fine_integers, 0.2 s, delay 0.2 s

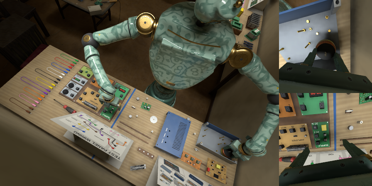R 394 -313 130, 0 1 -100, 0 100 1, 110. L 384 515 58, 5 -4 -100, 55 83 0, 55. Base. Camera 691 -104 1034, -45 -7 -89, -33 94 10
39405,-31304,13006,-64,31391,119,11000,38369,51477,5761,8908,29456,-340,5496,0,0,0

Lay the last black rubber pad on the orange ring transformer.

39411,-31307,13001,-64,31390,118,11000,38330,51436,5603,8918,29519,-400,6994,-3,17,0
